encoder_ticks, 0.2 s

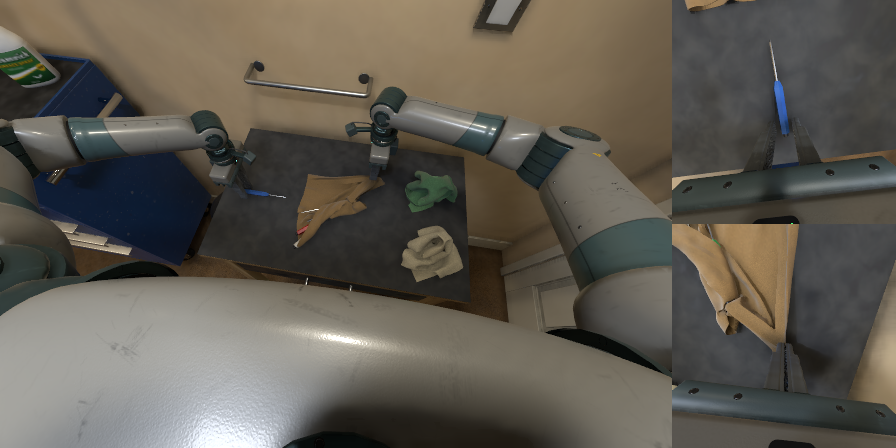R joints 66 18 -88 87 67 -83 -19, 603 -38 806, 1 0 -100, 100 -2 1, 2. L joints 61 60 -92 107 67 -69 -40, 501 370 774, 0 0 -100, -100 2 0, 29. Torso joints 768. Base. Camera 115 11 1470, 41 6 -91, 15 -99 0
2803,2251,1047,3034,2813,1098,1833,2,2746,2732,1000,3268,2814,1264,1597,29,768,0,0,2048

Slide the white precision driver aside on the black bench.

2803,2251,1047,3034,2812,1098,1833,3,2767,2744,1010,3296,2830,1237,1603,29,768,0,0,2048
